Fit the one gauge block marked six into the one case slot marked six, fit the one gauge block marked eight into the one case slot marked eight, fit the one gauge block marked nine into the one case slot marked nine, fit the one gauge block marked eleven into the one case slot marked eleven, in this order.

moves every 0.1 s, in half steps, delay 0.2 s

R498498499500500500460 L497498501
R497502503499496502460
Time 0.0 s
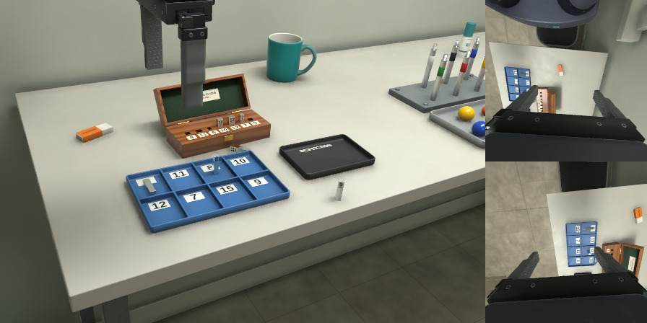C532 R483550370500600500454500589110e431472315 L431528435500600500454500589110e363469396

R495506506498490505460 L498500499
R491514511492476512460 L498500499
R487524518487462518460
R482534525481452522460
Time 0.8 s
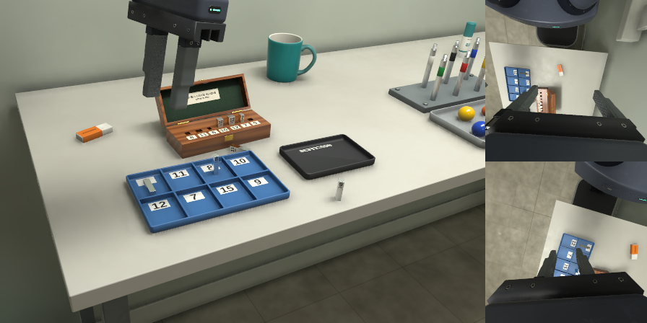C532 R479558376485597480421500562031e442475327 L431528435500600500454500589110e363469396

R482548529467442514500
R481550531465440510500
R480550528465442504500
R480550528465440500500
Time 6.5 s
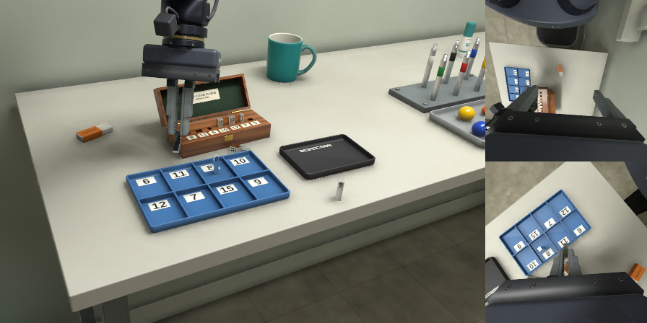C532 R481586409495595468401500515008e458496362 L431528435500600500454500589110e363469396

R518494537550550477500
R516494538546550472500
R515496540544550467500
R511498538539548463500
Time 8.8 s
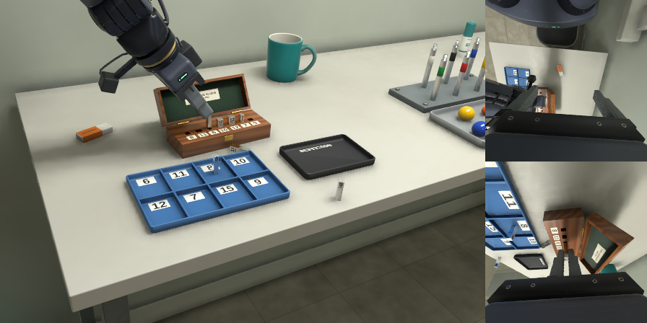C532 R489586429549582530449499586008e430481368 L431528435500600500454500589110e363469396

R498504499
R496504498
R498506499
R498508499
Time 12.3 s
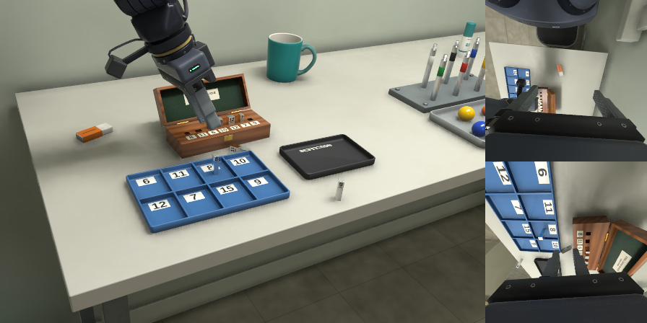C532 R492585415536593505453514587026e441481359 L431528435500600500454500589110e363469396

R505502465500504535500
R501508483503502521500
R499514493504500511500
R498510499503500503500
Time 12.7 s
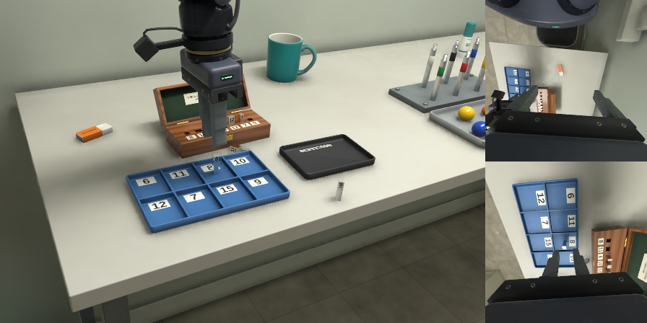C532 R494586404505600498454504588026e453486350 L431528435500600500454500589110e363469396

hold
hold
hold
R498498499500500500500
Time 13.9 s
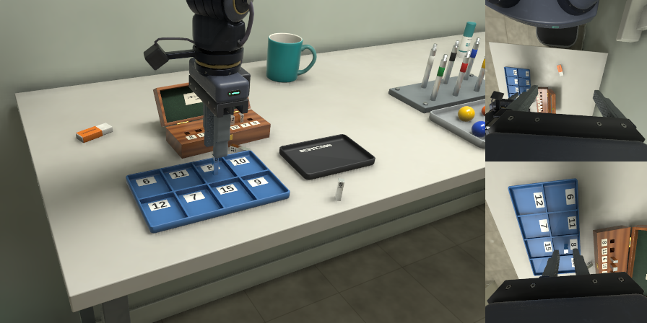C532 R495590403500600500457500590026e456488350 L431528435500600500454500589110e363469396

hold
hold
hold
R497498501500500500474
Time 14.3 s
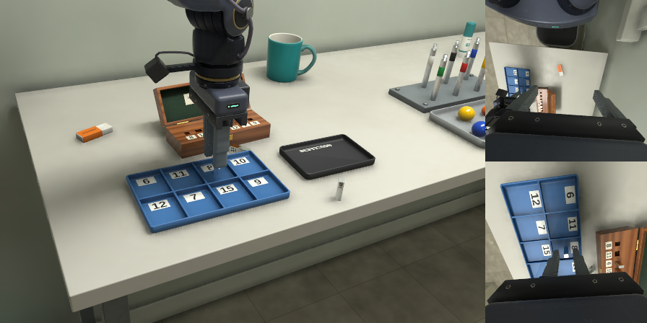C532 R495594403500600500458500591026e457489351 L431528435500600500454500589110e363469396

hold
hold
hold
hold
hold
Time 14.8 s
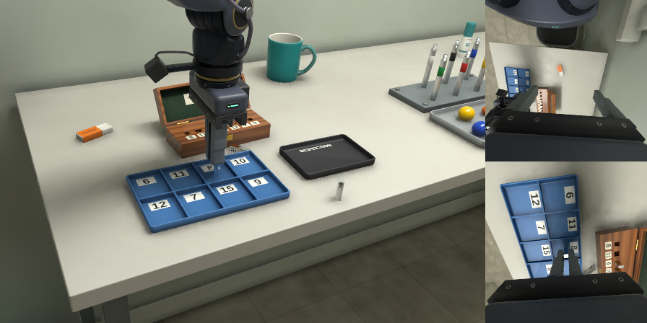C532 R494594403500600500458500591009e457490351 L431528435500600500454500589110e363469396

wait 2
R498486499
R497472503
R489460515500498500500
R480458530500494500500
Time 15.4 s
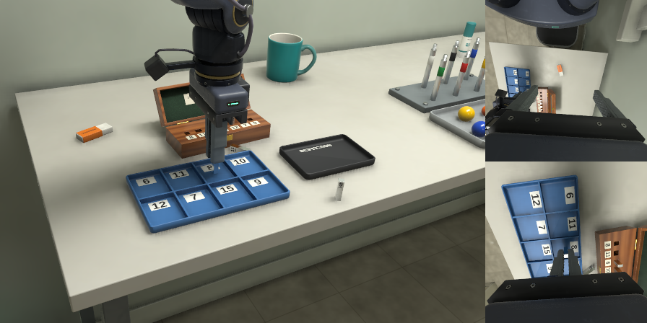C532 R495592403500600500458500591008e457489351 L431528435500600500454500589110e363469396

R468472551500492500500
R457490566500492500500
R454498572500490500500
R458498564501490498500
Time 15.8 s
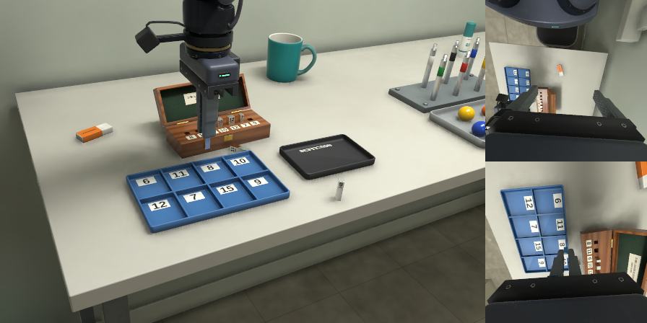C532 R489586411500600500454500589008e454487352 L431528435500600500454500589110e363469396

R468498547
R480498528502496501500
R491498511
hold
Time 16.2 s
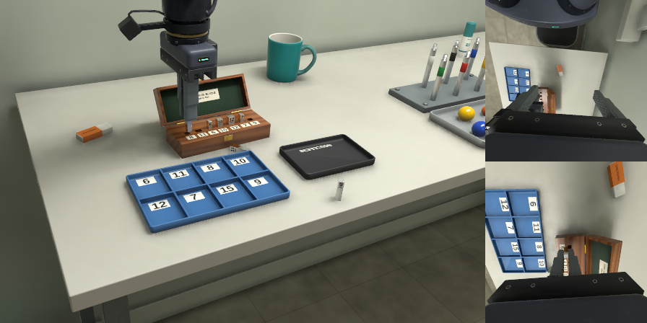C532 R482586423500600500449500586008e451489361 L431528435500600500454500589110e363469396

hold
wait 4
R500502500
R499506502498500499500
R499508502
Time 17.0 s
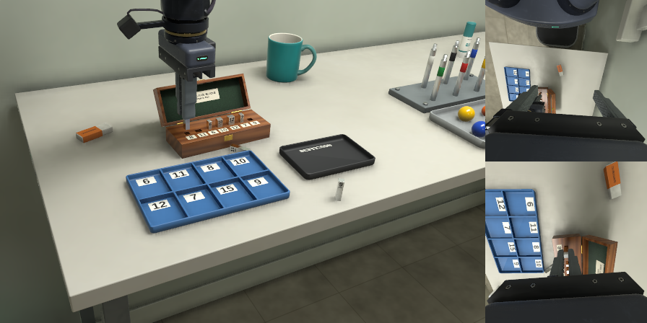C532 R481586424500600500449499586008e451489362 L431528435500600500454500589110e363469396

R500508500
R501508498
R499508497
R498508499
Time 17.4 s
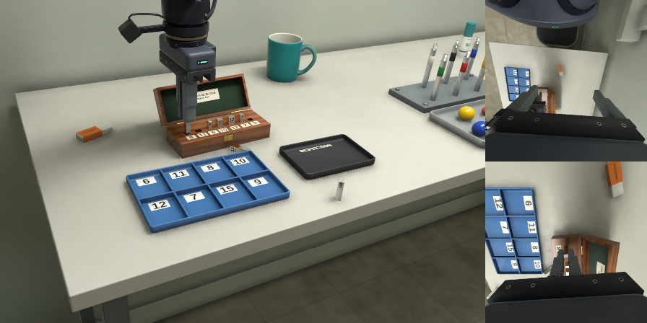C532 R481588424500600500449500586008e452490363 L431528435500600500454500589110e363469396

R498512499
R498514499
R498510499
R498508499
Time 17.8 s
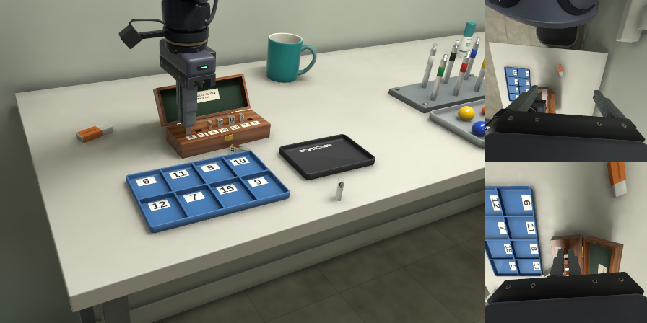C532 R481590424500600499449500586008e452491364 L431528435500600500454500589110e363469396

R498508499
R498508499
R498508499
R498506499
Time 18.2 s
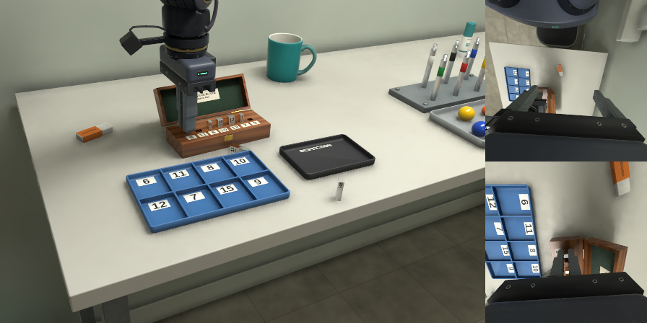C532 R481592424500600499449500586008e453492364 L431528435500600500454500589110e363469396

hold
hold
R498502499500502500518
hold
R498502499500500500500
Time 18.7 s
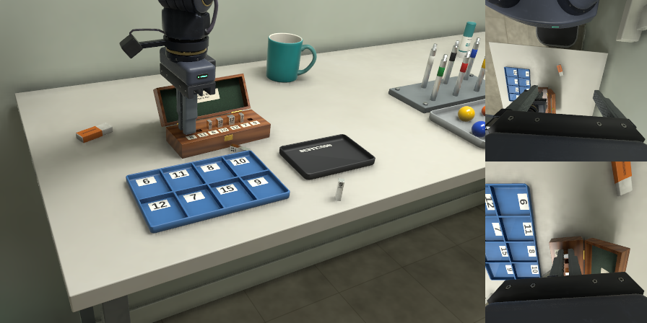C532 R481593424500600500449500586008e453492365 L431528435500600500454500589110e363469396

hold
hold
hold
hold
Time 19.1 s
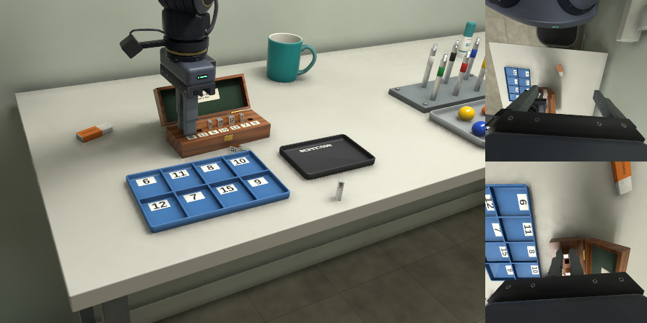C532 R481593424500600500449500586020e453493365 L431528435500600500454500589110e363469396

hold
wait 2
R500484500
R503472497
R517468488500506500500
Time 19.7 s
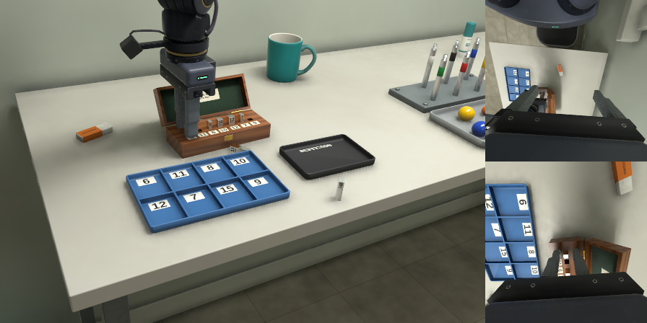C532 R481593424500600499449500586026e453493365 L431528435500600500454500589110e363469396

R536472474500514500500
R561484462500524500500
R581494453500530500500
R593500445501534498500
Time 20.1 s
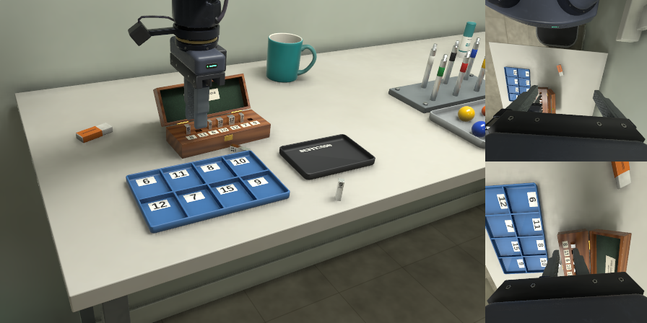C532 R487587421500600500455500589026e453491362 L431528435500600500454500589110e363469396

R597500441501536498500
R597498441500536500500
R600498440500536500500
R597500441500534500500
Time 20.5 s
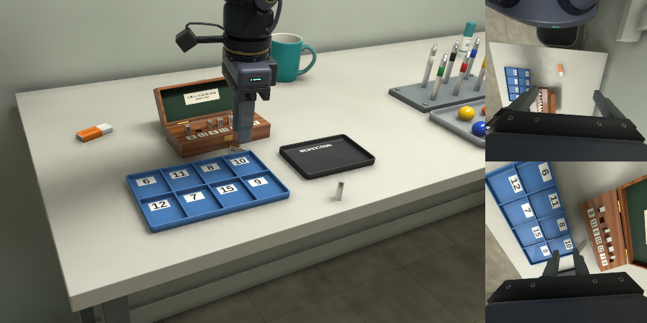C532 R507587410500600500479500598026e459494357 L431528435500600500454500589110e363469396

R596500443501534498500
R593500445499534497500
R585498448498532499500
R564498461500524500500
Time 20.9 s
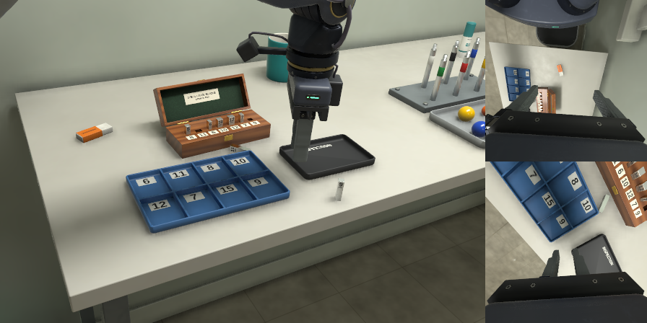C532 R529587397500600500505500600026e467502355 L431528435500600500454500589110e363469396

R540500474501516498500
R521506488
R505510498
R497506501500500500500
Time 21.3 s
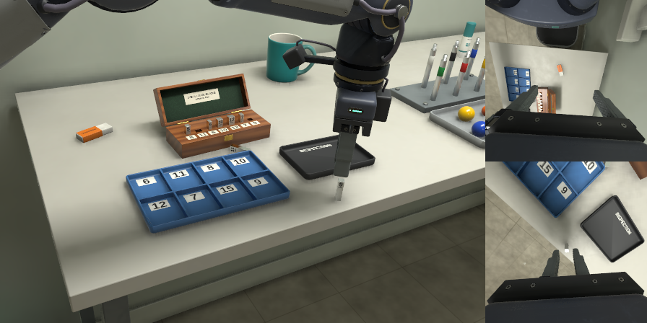C532 R541587390500600500521500598026e473511354 L431528435500600500454500589110e363469396

hold
R498498499
hold
hold
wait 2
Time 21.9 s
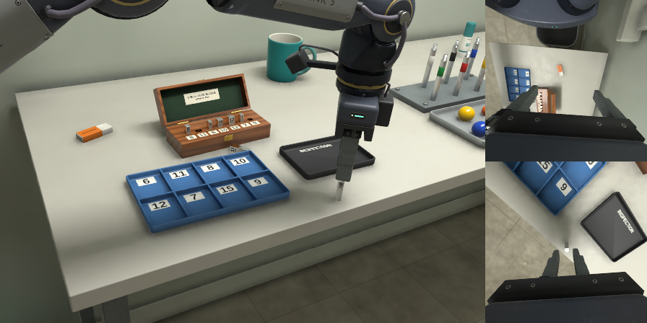C532 R542589390500600500521500598026e474512354 L431528435500600500454500589110e363469396

hold
hold
hold
R497498501
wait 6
R496502498
R496510498
R496520498
R498526499
R498522499
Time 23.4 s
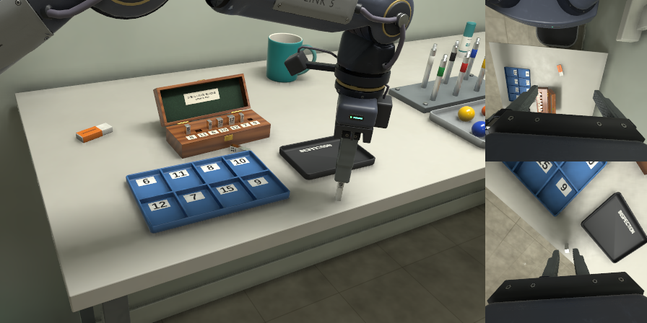C532 R541590390500600500521500598026e474512354 L431528435500600500454500589110e363469396

R497514501
R497506501
hold
hold
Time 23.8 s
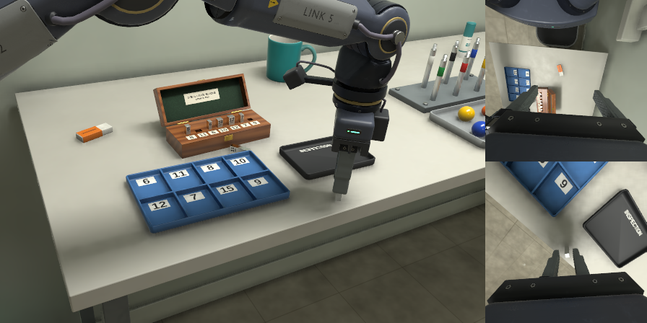C532 R541595390500600500521500598026e475514354 L431528435500600500454500589110e363469396

R498498499500502500474
hold
hold
hold
hold
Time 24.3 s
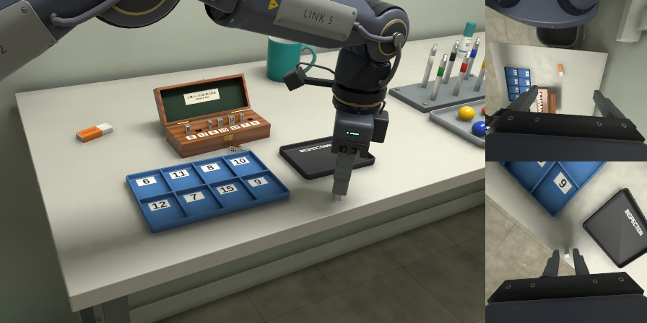C532 R541595390500600500522500598024e475514355 L431528435500600500454500589110e363469396

hold
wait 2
R497484501
R495470502501498498500
R487458514501492498500
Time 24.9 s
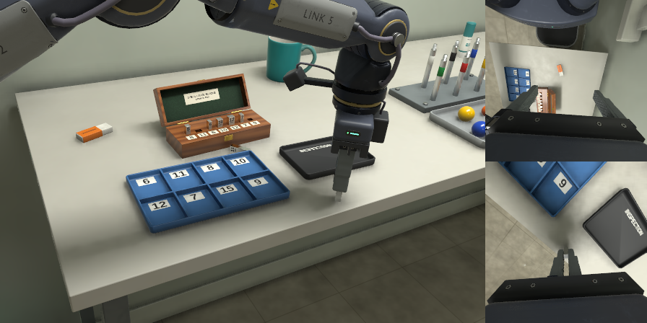C532 R541595390500600500522500598008e475514355 L431528435500600500454500589110e363469396

R478456529500486500500
R464466554500478500500
R453484571500470500500
R445494583500464500500
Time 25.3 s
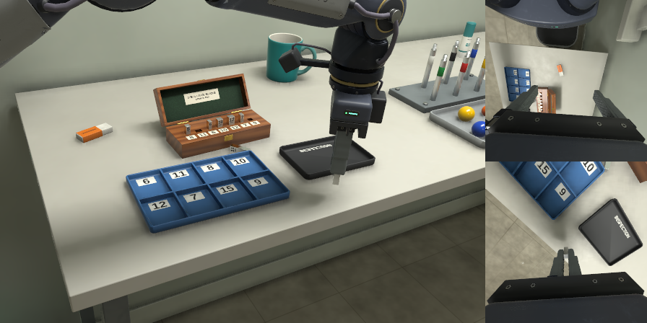C532 R539588393500600500516500599008e473510355 L431528435500600500454500589110e363469396

R440498589500462500500
R438498593500462500500
R439498591500462500500
R440498589500462500500
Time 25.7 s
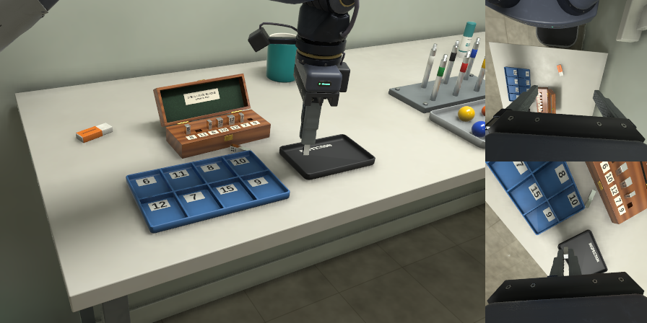C532 R528586410500600500492500600008e468509362 L431528435500600500454500589110e363469396

R438500588500462500500
R447498577500466500500
R454498567502470501500
R468498547502478501500
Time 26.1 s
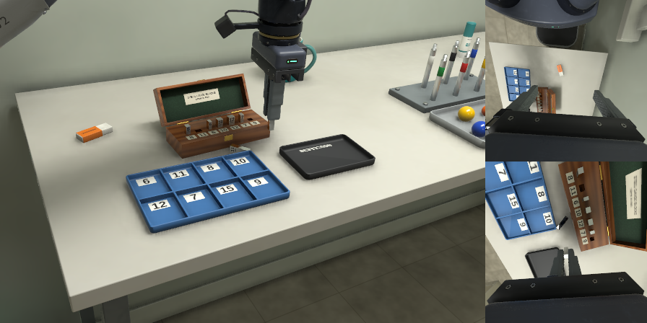C532 R516586429500600500464500593008e463511373 L431528435500600500454500589110e363469396

R482498525501488498500
R491498511
hold
hold
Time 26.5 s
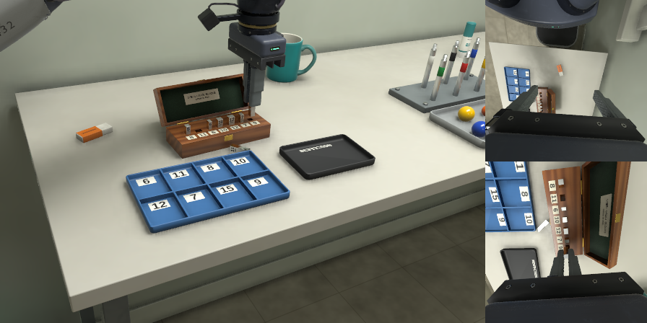C532 R509586440500600500449500586008e460514379 L431528435500600500454500589110e363469396

hold
hold
hold
R499498497
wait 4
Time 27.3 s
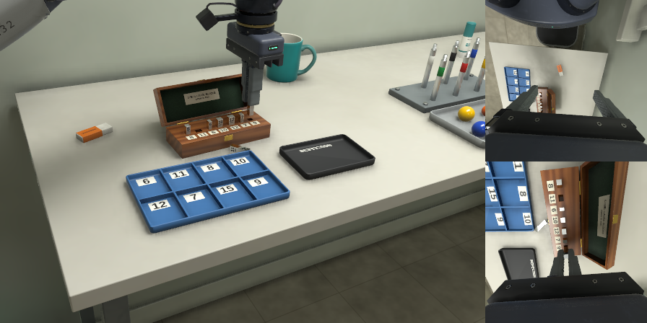C532 R508586440501600500449500586008e460514379 L431528435500600500454500589110e363469396

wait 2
R499502497
R501506498499500502500
R501508498
R498508499
R496508498
R498508499
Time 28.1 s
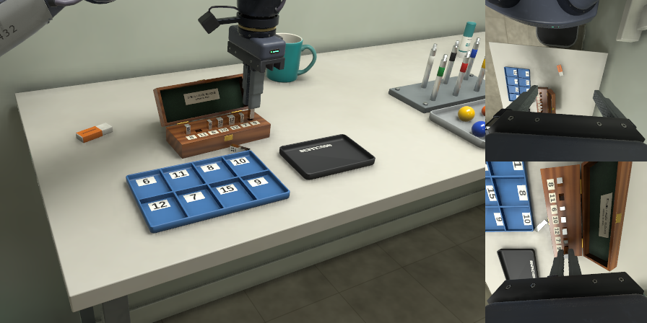C532 R509587440500600500449500586008e461516380 L431528435500600500454500589110e363469396

R500508500
R498508499
R498508499
R498508499
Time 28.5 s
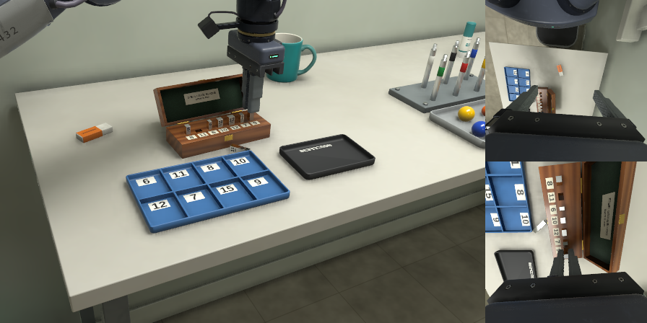C532 R509589440500600500449500586008e461516380 L431528435500600500454500589110e363469396

R499508497
R499508497
R498508499
R498510499
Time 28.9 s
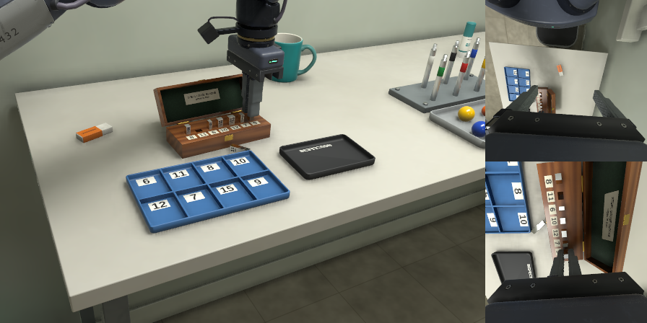C532 R509591440500600500449500586008e461517380 L431528435500600500454500589110e363469396

hold
R498502499
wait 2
R498502499500498500518
hold
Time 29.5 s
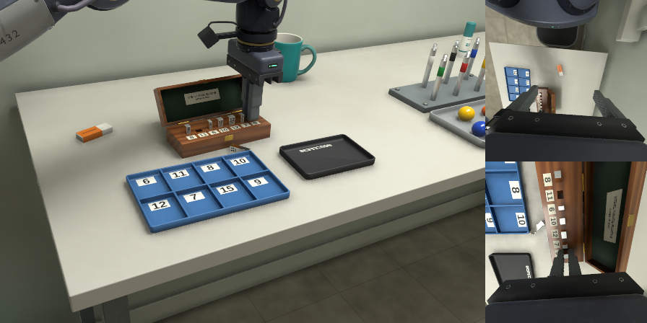C532 R509593440500600500449500586008e461518380 L431528435500600500454500589110e363469396

R498502499500500500500
hold
R499500497
hold
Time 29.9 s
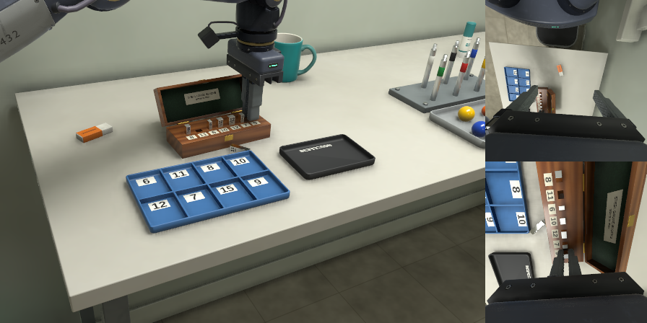C532 R509593440500600500449500586012e461518380 L431528435500600500454500589110e363469396

hold
hold
R498486499500500500495
R498474499
